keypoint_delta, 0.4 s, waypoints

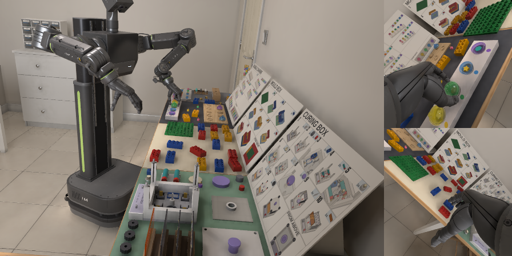R -219 348 1033, 0 100 0, 100 0 6, 81, tips 13 -10 103, 18 89 104, 3 90 105, -11 90 102, -24 88 86. L -62 476 1564, 0 100 0, -91 0 42, 23, tips 13 -14 105, 13 -63 105, 5 -37 55, -9 -35 48, -18 -35 44. Base. Camera 515, 3 36 93, 100 -8 0

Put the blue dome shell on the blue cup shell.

R500500500500500500500500500t500500500 L500500500493500503507500497t500504500i500495500m500500506r500501505l501502505 B500500500
